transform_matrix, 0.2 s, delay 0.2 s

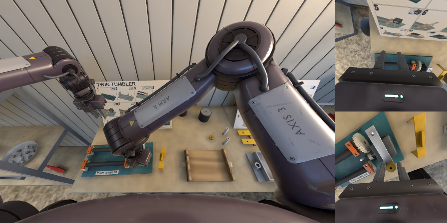R 282 122 94, 0 -1 -100, -33 -94 0, 32. L 480 342 176, 0 0 -100, 4 -100 0, 30. Base. Head 0 50. Camera 133 3 625, 64 0 -77, 0 -100 0
right matrix: 0.943 -0.332 0.004 0.282 -0.332 -0.943 -0.007 0.122 0.006 0.005 -1.000 0.094; gripper: 0.032
left matrix: 0.999 0.035 0.001 0.480 0.035 -0.999 -0.002 0.342 0.001 0.002 -1.000 0.176; gripper: 0.030
base: 0.000 0.000 0.000
head: 0.000 0.871

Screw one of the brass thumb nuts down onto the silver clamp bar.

right matrix: 0.834 0.552 0.004 0.282 0.552 -0.834 -0.002 0.123 0.002 0.004 -1.000 0.094
left matrix: 0.999 0.035 0.002 0.481 0.035 -0.999 -0.002 0.342 0.002 0.003 -1.000 0.176
head: 0.001 0.872
